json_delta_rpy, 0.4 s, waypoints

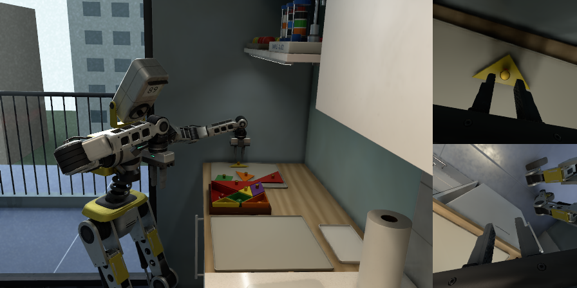R 321 -160 222, -1 0 -100, -99 13 1, 31. L 204 707 68, -7 10 -99, 82 57 -1, 29. Base. Camera 1060 -1064 697, -48 84 -27, 87 50 2

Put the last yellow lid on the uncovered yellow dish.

{"right": {"position": {"x": 0.0, "y": -0.2, "z": -0.2}}, "left": {"position": {"x": -2.6, "y": 2.7, "z": -35.3}, "rotation": {"roll": 0.5, "pitch": -0.2, "yaw": -0.6}}}
